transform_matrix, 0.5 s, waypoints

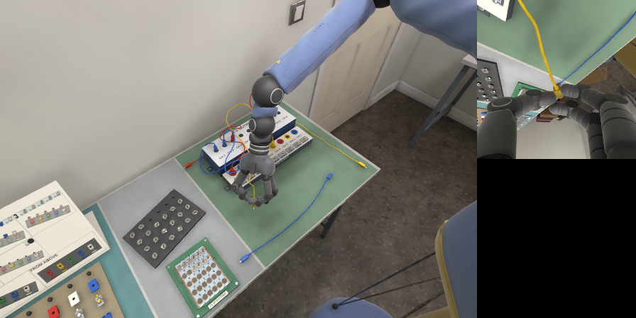R 563 -302 142, 2 52 -85, -98 17 8, 0, tips 0 -12 160, 15 15 162, -15 -1 156. Base. Camera 494 119 921, 15 -60 -79, -98 -20 -4
matrix: -0.188 -0.982 0.015 0.563 -0.838 0.168 0.519 -0.302 -0.512 0.085 -0.855 0.142; gripper: 0.000; thumb: 0.000 -0.012 0.160; index: 0.015 0.015 0.162; middle: -0.015 -0.001 0.156
base: 0.000 0.000 0.000

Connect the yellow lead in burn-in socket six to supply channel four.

matrix: 0.257 -0.904 0.341 0.582 -0.954 -0.181 0.240 -0.418 -0.155 -0.387 -0.909 0.207; thumb: 0.000 0.009 0.144; index: 0.015 -0.011 0.147; middle: -0.015 -0.008 0.151
